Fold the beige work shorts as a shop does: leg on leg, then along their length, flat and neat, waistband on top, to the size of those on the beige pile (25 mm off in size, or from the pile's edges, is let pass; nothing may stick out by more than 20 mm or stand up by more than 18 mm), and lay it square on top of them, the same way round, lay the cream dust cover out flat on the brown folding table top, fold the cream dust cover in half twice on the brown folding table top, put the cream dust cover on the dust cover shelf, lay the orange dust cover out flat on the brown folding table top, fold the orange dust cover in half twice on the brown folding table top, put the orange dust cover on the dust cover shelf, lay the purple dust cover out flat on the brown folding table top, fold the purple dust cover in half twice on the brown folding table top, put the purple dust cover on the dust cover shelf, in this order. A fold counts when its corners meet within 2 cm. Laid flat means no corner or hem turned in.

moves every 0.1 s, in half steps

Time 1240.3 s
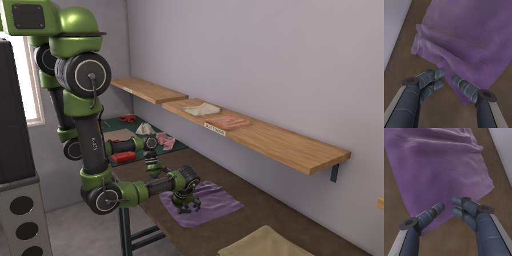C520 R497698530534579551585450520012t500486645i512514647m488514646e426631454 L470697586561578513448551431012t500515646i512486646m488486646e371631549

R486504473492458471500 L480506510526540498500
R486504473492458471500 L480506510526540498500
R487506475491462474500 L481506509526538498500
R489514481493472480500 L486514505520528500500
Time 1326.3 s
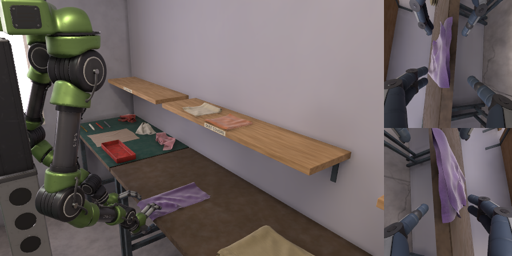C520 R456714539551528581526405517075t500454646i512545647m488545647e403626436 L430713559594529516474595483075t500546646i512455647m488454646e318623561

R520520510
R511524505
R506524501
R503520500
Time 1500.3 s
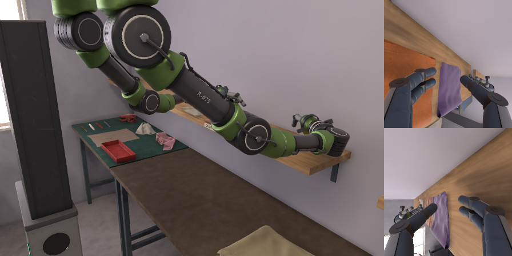C520 R601606528496547588534584457040t500471645i512528647m488528647e532574437 L554601591581550469531419451045t500532646i512470647m488470647e447581551

hold
hold
hold
R495496504490500490500t500492500i500509500m500508500
R493494507480500482500t500485500i500515500m500515500
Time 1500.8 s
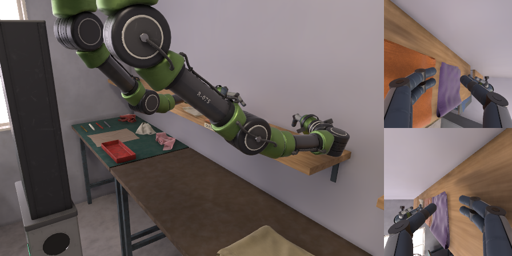C520 R601606528496549587536582456048t500467645i512532647m488531647e532574437 L554601591581550469531418451045t500532646i512470647m488470647e447581551

R491492511473502473500
R492492513469502471500
R492492513468502469500
R492492513468504469500
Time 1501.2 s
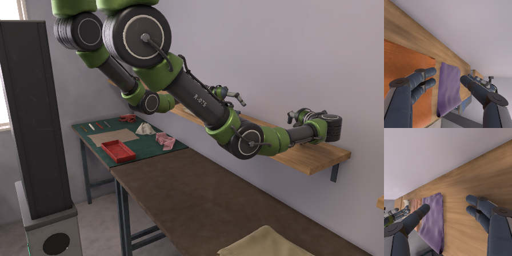C520 R600606530506563578547567443069t500457645i512542647m488542647e528578438 L554600591581550469531418451045t500532646i512470647m488470647e447581551

R492492513468504469500
R493492515468504469500
R493492515468502469500
R493492515468502469500
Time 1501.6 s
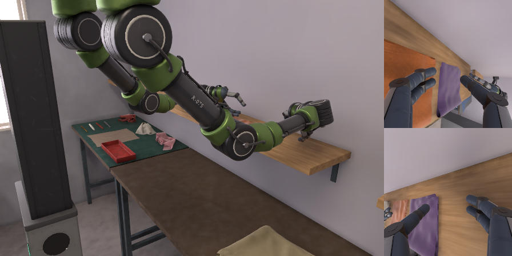C520 R600605532518573566556547432069t500456645i512542647m488543647e524580441 L554601591581550469531418451045t500532646i512470647m488470647e447581551

R492494516468502469500
R492494516468502469500
R492496516469502468500
R490498517470502470500
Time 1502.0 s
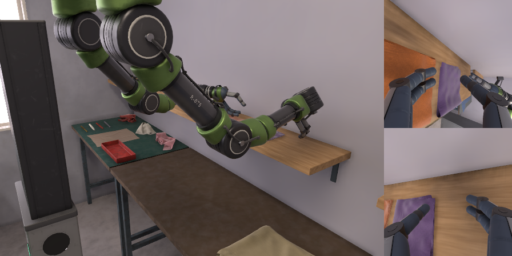C520 R599605535532579552561525425069t500456645i512542647m488543647e521580445 L554601592581550469531418451045t500532646i512470647m488470647e447581551

R489502515472502471500
R489504518473500473500
R489506518473500473500
R489506518473500473500
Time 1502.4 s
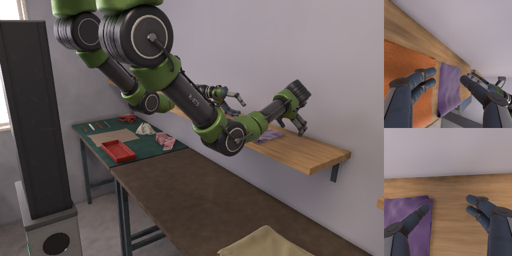C520 R598606538544580540563504422069t500456645i512542647m488543647e518580449 L554601592581550469531418451045t500532646i512470647m488470647e447581551

R489506518473500473500
R489506518473500473500
R489506518473500473500
R489506518474500474500
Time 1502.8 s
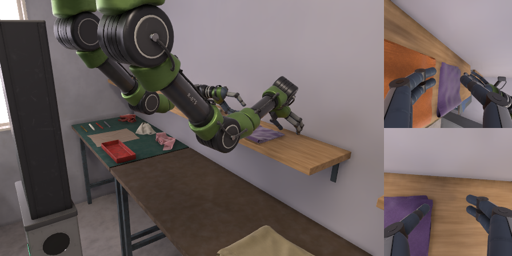C520 R597608541556578528562483423069t500456645i512542647m488543647e515580453 L554601592581550469531418451045t500532646i512470647m488470647e447581551

R492510513481500481500
R495514506
R497516500
R498518497 L499498496
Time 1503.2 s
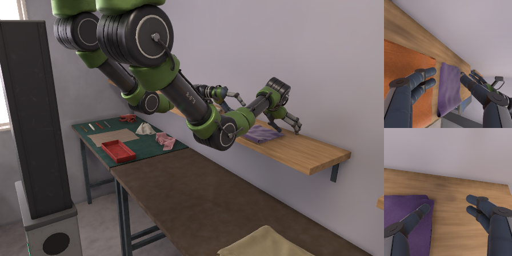C520 R597610542561576523561475425069t500456645i512542647m488543647e513580456 L554601592581550469531418451045t500532646i512470647m488470647e447581551

R499516496
R498512497
R498508497
R498506497
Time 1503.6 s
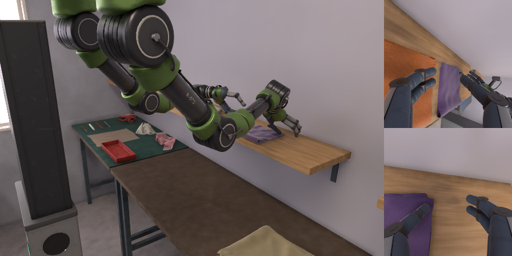C520 R597612542561576523561475425069t500456645i512542647m488543647e513580455 L554601592581550469531418451045t500532646i512470647m488470647e447581551

hold
R500502497
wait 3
Rt500499500
hold
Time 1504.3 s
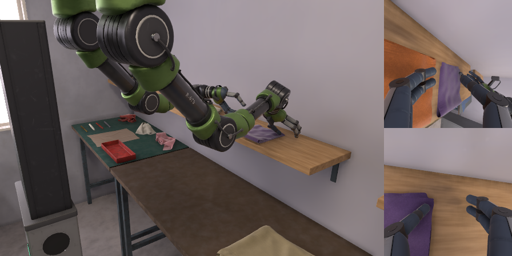C520 R597613542560576523561475425070t500456645i512542647m488543647e513580455 L554601592581550469531418451045t500532646i512470647m488470647e447581551

hold
R500500497
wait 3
R495500496t500499501
R492500496
R490500497
R490500497t500499500
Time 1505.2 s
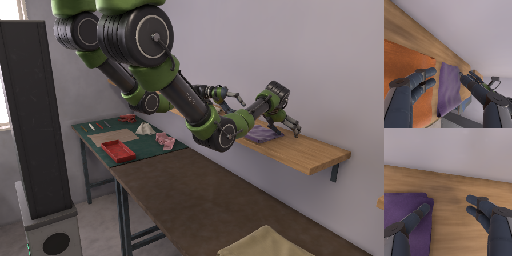C520 R596613542560576523561475425070t500456646i512542647m488543647e512580455 L554601592581550469531418451045t500532646i512470647m488470647e447581551

R489500495
R489500495
hold
hold
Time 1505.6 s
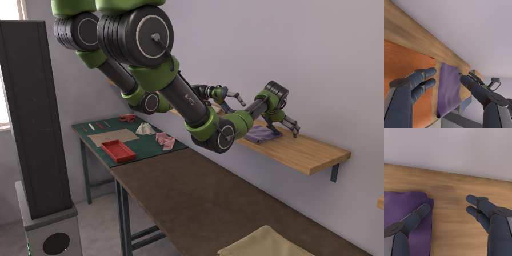C520 R595613542560576523561475425069t500456646i512542647m488543647e511581455 L554601592581550469531418451045t500532646i512470647m488470647e447581551

R496500498
hold
Rt500498499
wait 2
R499502498499500498500
R500504497
R503504498
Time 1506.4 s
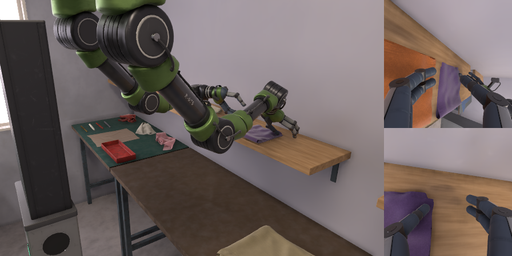C520 R595613542561576523561474425070t500456645i512542647m488543647e511581455 L554601591581550469531418451045t500532646i512470647m488470647e447581551

R506504498t500498501
R509502499
R512502499
R512502499
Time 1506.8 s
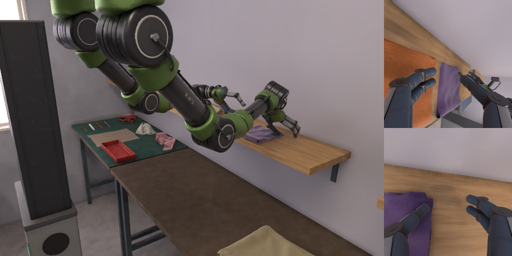C520 R596613542561576523561475425070t500455645i512542647m488543647e512581455 L554601591581549469531418451045t500532646i512470647m488470647e447581551

R512502499
hold
hold
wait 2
R502496496t500500501
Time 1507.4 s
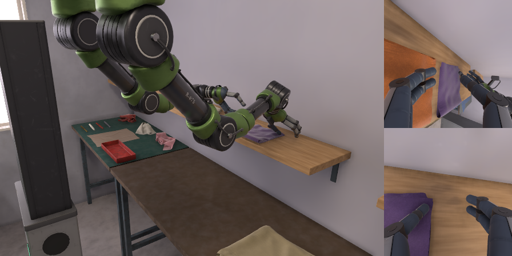C520 R597613542561576523561475425071t500455646i512542647m488543647e513580456 L554601592581549469531418451045t500532646i512470647m488470647e447581551

R502488496t500501500
R502482496
R499476496
R491472494
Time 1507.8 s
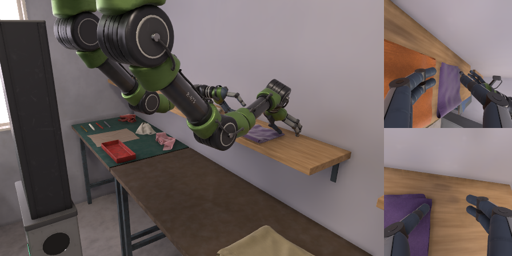C520 R597611542561576523561474425070t500456646i512542647m488543647e513579456 L554601592581550469531418451045t500532646i512470647m488470647e447581551

R483472493
R476474490
R474476492
R480482492
